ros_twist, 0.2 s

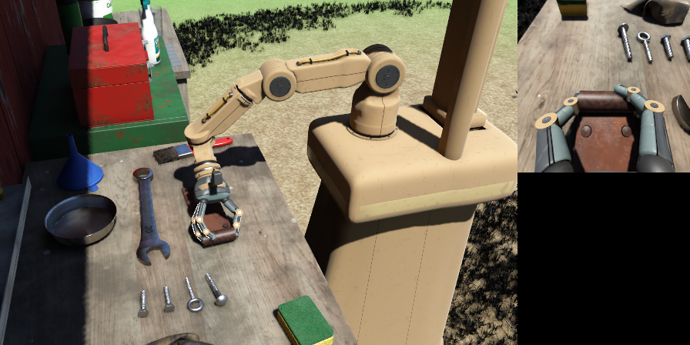R 457 140 905, -2 79 -61, 99 10 10, 45, tips 0 -31 121, 10 20 122, -10 35 122. Camera 585 923 1612, -21 -79 -57, -97 26 0

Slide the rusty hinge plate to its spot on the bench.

twist: {linear: {x: 0.053, y: -0.076, z: -0.020}, angular: {x: -0.06, y: 0.02, z: -0.18}}
gripper: {position: 0.030}
thumb: {thumb_x: 0.000, thumb_y: 0.000, thumb_z: 0.000}
index: {index_x: 0.000, index_y: 0.000, index_z: 0.000}
middle: {middle_x: 0.000, middle_y: 0.000, middle_z: 0.000}
